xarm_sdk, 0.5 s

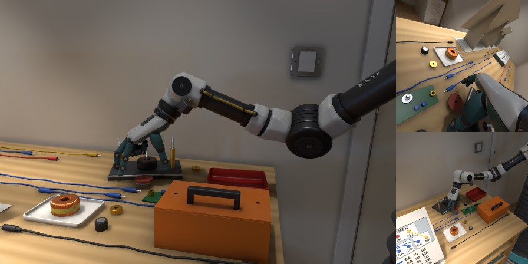R 563 -449 870, 0 0 -100, 97 23 0, 96, tips 15 -11 123, 24 104 125, 6 105 125, -10 40 66, -21 39 60. Base. Camera 454 262 1138, -4 -97 -23, -100 3 3
arm.set_servo_cartesian([563.3, -449.3, 869.9, -179.8, 0.0, 103.6])
arm.set_gripper_position(850)
arm.move_thumb(14.7, -10.6, 123.4)
arm.move_index(23.6, 104.1, 124.8)
arm.move_middle(6.3, 105.4, 125.4)
arm.move_ring(-9.7, 40.1, 65.8)
arm.move_little(-21.4, 39.0, 59.8)
base.move(0.0, 0.0, 0.0)

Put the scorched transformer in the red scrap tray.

arm.set_servo_cartesian([566.5, -494.5, 924.0, -180.0, 0.0, 95.2])
arm.set_gripper_position(571)
arm.move_thumb(14.9, 8.4, 124.8)
arm.move_index(23.5, 87.6, 125.7)
arm.move_middle(6.2, 88.1, 125.4)
arm.move_ring(-9.8, 39.5, 65.3)
arm.move_little(-21.2, 39.0, 59.8)
